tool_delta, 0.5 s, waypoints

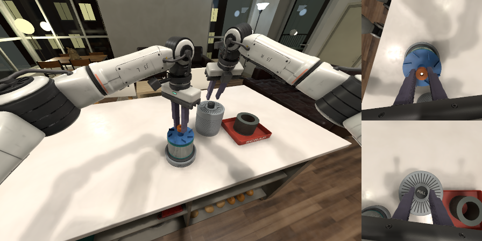R 155 267 530, -5 93 36, 99 0 15, 36. L -1 309 353, 1 100 0, -74 1 67, 28. Base. Head -5 38. Camera 475, 0 62 79, 100 0 0

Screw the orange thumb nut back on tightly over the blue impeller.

R500500500500500500522 L500500500500500500515 B500500500
